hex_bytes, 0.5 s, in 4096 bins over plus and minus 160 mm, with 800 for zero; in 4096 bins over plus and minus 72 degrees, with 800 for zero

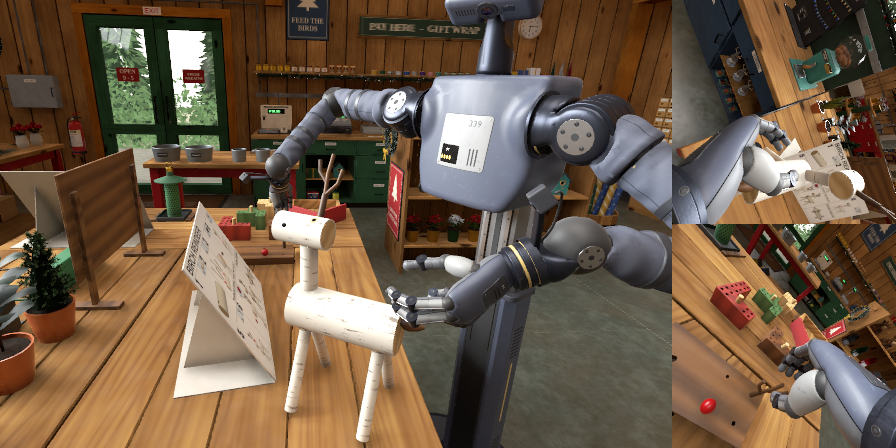R -182 411 1270, 10 99 11, -21 -9 97, 32, tips 15 24 124, 21 70 125, 4 71 125, -13 71 122, -28 73 110. L 104 257 501, -78 16 61, 45 -54 71, 38, tips 15 -21 124, 24 -74 125, 6 -74 125, -10 -40 66, -22 -40 60. Base. Camera 562, 1 33 94, 100 -2 0

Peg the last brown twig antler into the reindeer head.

80F7EAA7C806804800AAE8008008008008008008008008008008008008008008008008008008008008009B6800800800800800800800800800800800800800800800800800800
